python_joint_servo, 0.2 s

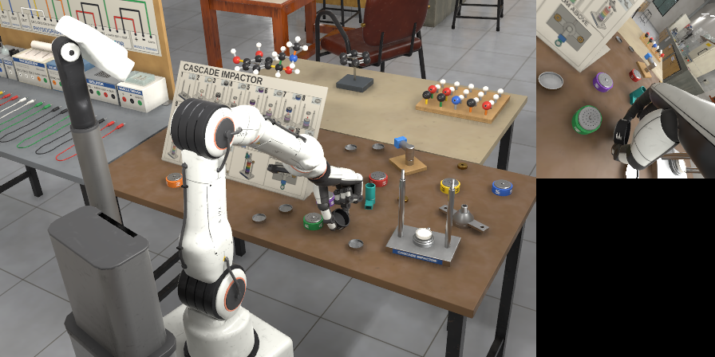R joints -11 0 129 -37 18 22, 571 73 45, 3 -17 -99, 98 18 0, 31, tips 21 31 176, 21 102 178, 9 64 89, -15 61 80, -31 59 72. Torso joints 374. Base. Camera -579 -875 1083, 59 62 -52, 69 -72 -7
arm.servo_j([-0.188, 0.006, 2.259, -0.653, 0.307, 0.389])
arm.gripper.move(0.031)
arm.move_thumb(0.021, 0.031, 0.176)
arm.move_index(0.021, 0.102, 0.178)
arm.move_middle(0.009, 0.064, 0.089)
arm.move_ring(-0.015, 0.061, 0.080)
arm.move_little(-0.031, 0.059, 0.072)
torso.move(0.374)
base.move(0.000, 0.000, 0.000)

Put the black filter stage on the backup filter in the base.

arm.servo_j([-0.135, 0.005, 2.253, -0.291, 0.281, 0.064])
arm.gripper.move(0.016)
arm.move_thumb(0.023, 0.051, 0.172)
arm.move_index(0.024, 0.082, 0.174)
arm.move_ring(-0.015, 0.062, 0.079)
